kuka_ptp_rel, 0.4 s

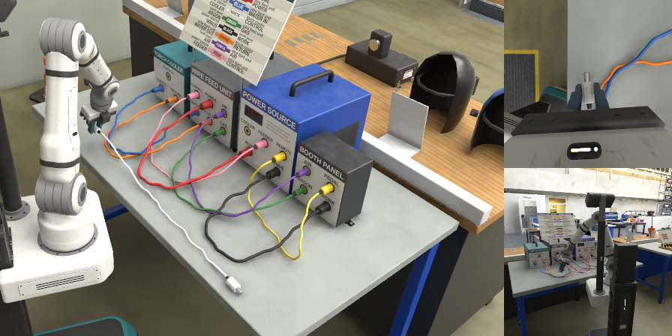R joints -63 14 126 37 31 -83, 206 432 83, -17 35 -92, 91 42 0, 21. Torso joints 459. Base. Camera 35 -1289 1162, 33 74 -59, 93 -36 7

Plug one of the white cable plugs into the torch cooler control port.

PTP_REL {A1 -8.20, A2 7.38, A3 -12.56, A4 -13.27, A5 -3.36, A6 32.91}
GRIP(0.1)
